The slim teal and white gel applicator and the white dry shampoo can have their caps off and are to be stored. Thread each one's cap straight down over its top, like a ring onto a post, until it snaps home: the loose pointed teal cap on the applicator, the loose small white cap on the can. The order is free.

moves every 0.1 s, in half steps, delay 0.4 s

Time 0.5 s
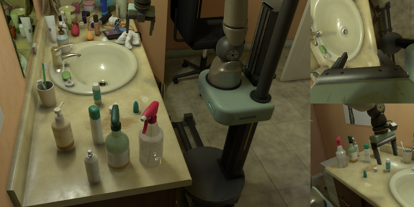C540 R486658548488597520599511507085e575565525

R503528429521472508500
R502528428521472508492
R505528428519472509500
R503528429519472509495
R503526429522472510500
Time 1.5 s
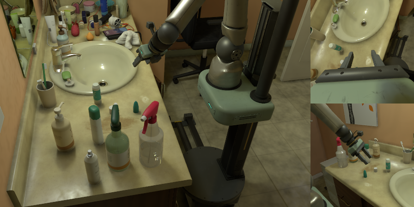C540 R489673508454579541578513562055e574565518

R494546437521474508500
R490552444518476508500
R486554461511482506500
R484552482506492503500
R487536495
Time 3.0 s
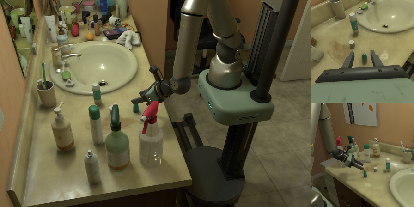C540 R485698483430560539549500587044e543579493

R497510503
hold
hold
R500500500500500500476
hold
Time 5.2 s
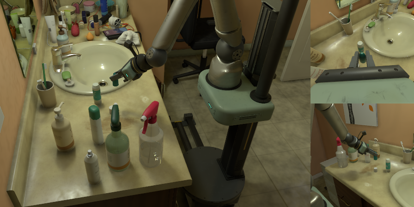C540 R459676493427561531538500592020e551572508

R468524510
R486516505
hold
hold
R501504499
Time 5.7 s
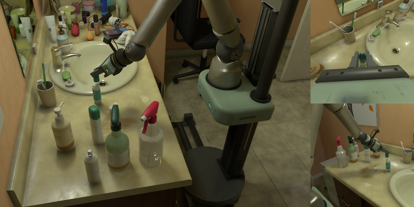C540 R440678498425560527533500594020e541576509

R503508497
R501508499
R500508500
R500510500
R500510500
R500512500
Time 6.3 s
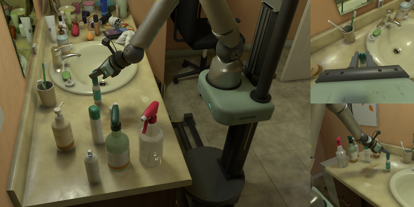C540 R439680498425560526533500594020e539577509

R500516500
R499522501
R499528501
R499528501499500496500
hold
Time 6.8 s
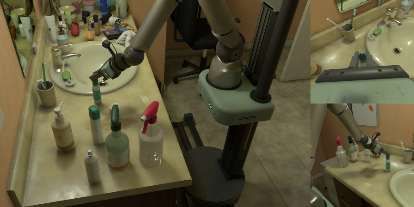C540 R439682498424560527533500594020e537578508

hold
R499516501
R500504500
R500498500
R500494500
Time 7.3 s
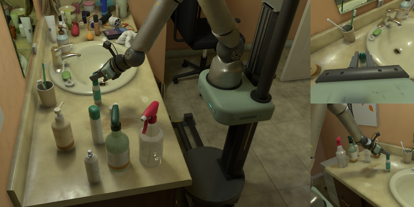C540 R439682498423558527533500594020e537578508

hold
R500496500
R500498500
hold
hold
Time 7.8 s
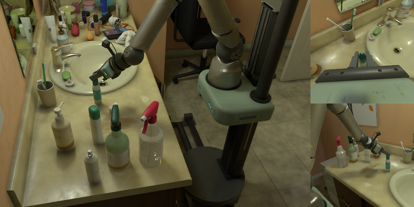C540 R439681498425561526533500594020e538578508

R500504500
R500506500500500500523
R500504500
hold
hold
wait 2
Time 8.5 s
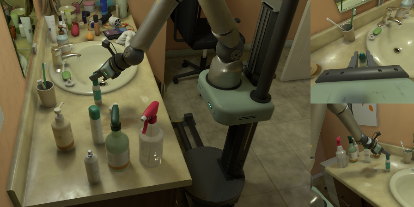C540 R439682498425561526533500594039e537578508

R524500491500500500512
R552502480499500499500
R565516468499502496500
R565538462499504493500
R557560459498504491500
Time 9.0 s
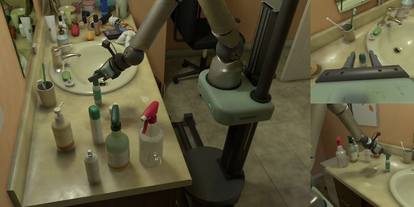C540 R439682498425561526533500594043e537578508

R547570457496502493500
R536570462496502493500
R530564465499502493500
R525554471499502496500
R519542477
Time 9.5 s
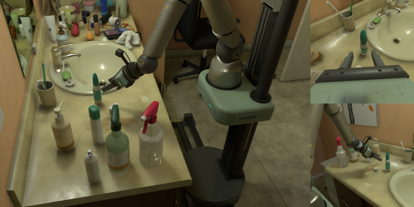C540 R455689490428564527535500594055e540577504

R510522488499500499500
hold
R500500500
hold
R497502500500500500495
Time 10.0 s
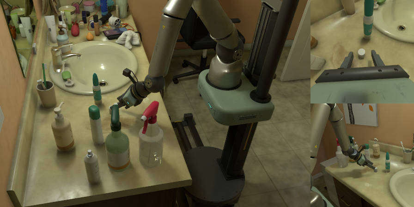C540 R463705481431568527537500593055e532585496

R488512505
R477524510500500500495e471520504
R474528510
R478524509500500500495
R484516506
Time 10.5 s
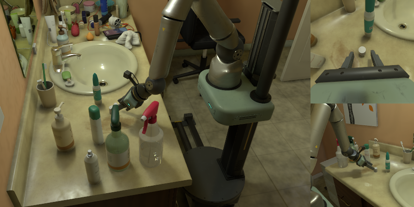C540 R464706481432568526536500593050e531586495

R490512504
R494506503
R499502501
hold
R500500500500500500479
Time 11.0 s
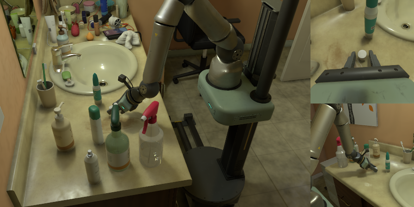C540 R458712483432568527536500593040e525591495

R500500500
hold
hold
hold
hold
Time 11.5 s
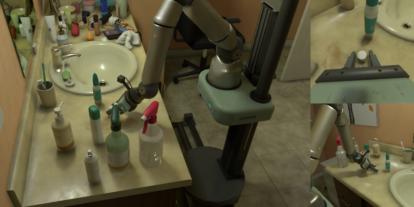C540 R457713483432568527537500593040e524591495

R500474497
R499448493500498500500
R498434483500490500500
R496432474500482500500
R494434470500474500500
R496440469500466500500
R496442469500464500500
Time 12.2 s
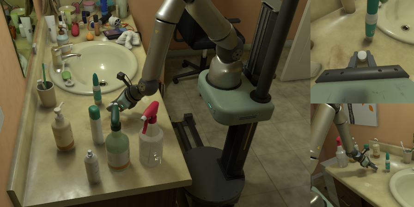C540 R457707482432568526536500593026e528588497

R496442469500462500500
R496442469500462500500
R496442469500464500500
R497442467500464500500
R496442469500462500500
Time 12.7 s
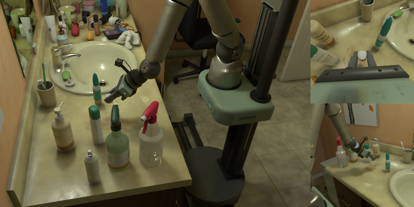C540 R456690474427568508511500599026e540577504

R496442469500462500500
R497442467499464499500
R497444464499464499500
R498444462500462500500
R498448456500462500500
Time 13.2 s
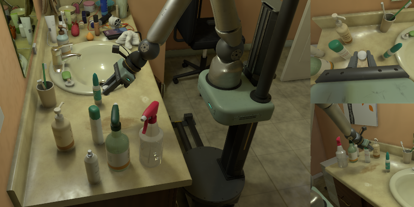C540 R455674466429568482475499597026e552571511

R499454452500464500500
R497462446499464501500
R496468442499464501500
R496476436499462499500
R496484433499462499500
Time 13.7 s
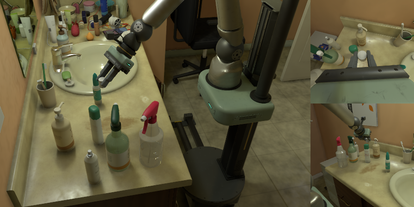C540 R455659455440568458443500582026e558569513

R496494433500464500500
R497500435500464500500
R497502435499464501500
R496504436499464501500
R496506436500462500500
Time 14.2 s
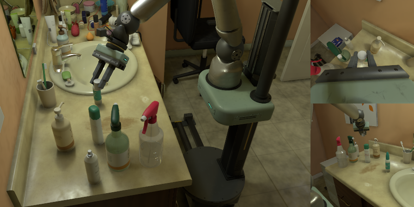C540 R454651439459568440418500557026e551571511

R497506435499462499500
R499506436499464499500
R499504436500464500500
R499506436499464501500
R497508438499464501500
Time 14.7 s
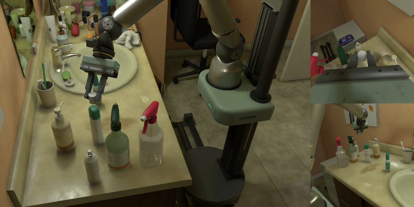C540 R454651423479568430404500529026e537579505

R497512440500462500500
R500520443500462500500
R499538457499464499500
R501550472499466499500
R501560486500478500500
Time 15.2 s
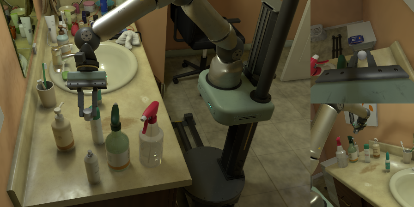C540 R453653404507568427401500490026e522593495

R503562494499490501500
R503554500
R499544501500500500500
R500526500
hold
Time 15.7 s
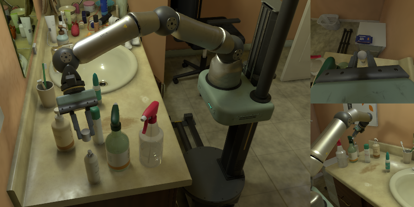C540 R453665393530568433409500460026e510614484

hold
hold
R500506500
R503512500
R503518500
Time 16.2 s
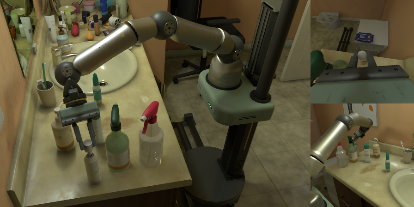C540 R454674394530568433409500458026e508617484

R500518500
R499518501
R500516500
R500514500
R500514500
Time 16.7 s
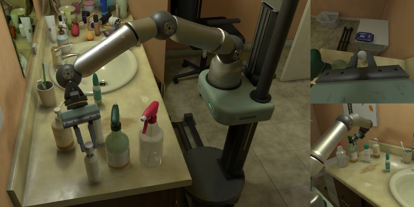C540 R454677394530568433409500458026e508617484

R500516500
R501520499
R501530499
R500538497
hold
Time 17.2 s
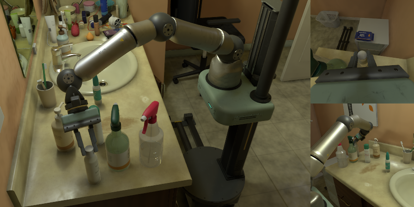C540 R454681394530568433409500458026e507619484

R503538497
hold
hold
R501520499
R500506500
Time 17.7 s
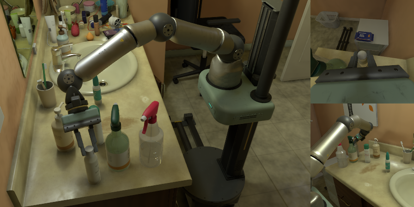C540 R454681394530567432409499458026e507619484

R500498500
R500494500
R501492499
hold
hold
hold
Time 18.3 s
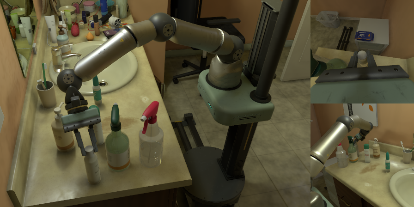C540 R454681394530568433409500458026e507619484

R499504501
R499506501500500500517
R500504500
hold
R500502500
hold
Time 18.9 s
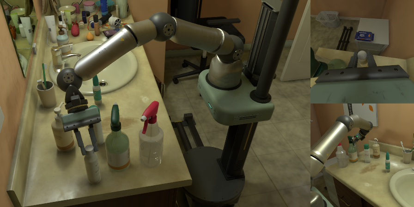C540 R454680393530568433409500458026e508618484

hold
hold
R497478508500500500507
R494456517500500500512
R490440522
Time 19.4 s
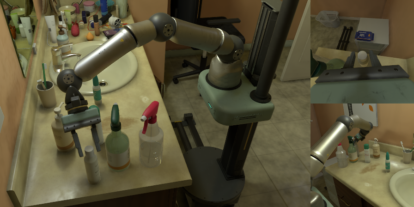C540 R454681394530568433409500458043e508619484

R489436521
R491440519
R492446518
R494456517
R494466514
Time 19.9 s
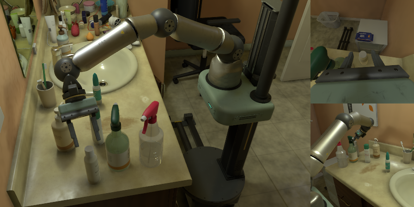C540 R452671397530568433409500458055e508615485

R495480507
hold
hold
hold
hold
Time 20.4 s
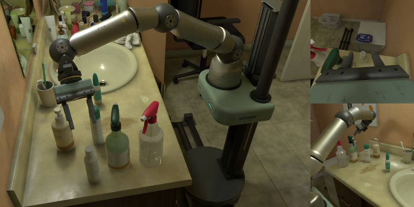C540 R450658402530568433409500458055e510612488

hold
hold
hold
hold
hold
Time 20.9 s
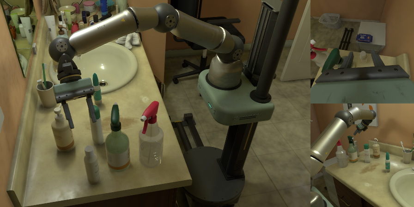C540 R450658401530568433409500458055e509612488

hold
hold
hold
hold
hold
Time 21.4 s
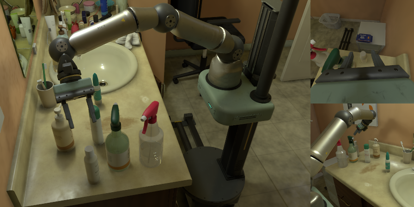C540 R450658401530568433409500458055e509612488

done
